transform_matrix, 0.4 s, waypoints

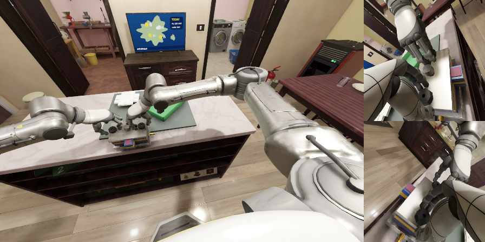R 579 35 120, 15 -3 -99, 5 100 -3, 43, tips 14 21 134, 26 80 135, 7 80 135, -11 44 71. L 596 171 118, 15 -1 -99, -38 92 -7, 43, tips 14 -21 134, 25 -80 135, 7 -81 135, -11 -44 71. Base. Head -19 46. Camera 132 -24 569, 66 -22 -72, -32 -95 0
right matrix: -0.988 0.047 0.146 0.579 0.043 0.999 -0.034 0.035 -0.147 -0.027 -0.989 0.120; gripper: 0.043; thumb: 0.014 0.021 0.134; index: 0.026 0.080 0.135; middle: 0.007 0.080 0.135; ring: -0.011 0.044 0.071
left matrix: -0.913 -0.379 0.153 0.596 -0.384 0.923 -0.009 0.171 -0.138 -0.067 -0.988 0.118; gripper: 0.043; thumb: 0.014 -0.021 0.134; index: 0.025 -0.080 0.135; middle: 0.007 -0.081 0.135; ring: -0.011 -0.044 0.071
base: 0.000 0.000 0.000
head: -0.325 0.798

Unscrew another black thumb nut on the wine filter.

right matrix: -0.665 0.732 0.145 0.579 0.738 0.675 -0.024 0.036 -0.116 0.091 -0.989 0.120
left matrix: -0.913 0.380 0.150 0.597 0.382 0.924 -0.018 0.171 -0.146 0.041 -0.988 0.120; thumb: 0.014 -0.021 0.133; index: 0.025 -0.081 0.135
head: -0.324 0.798
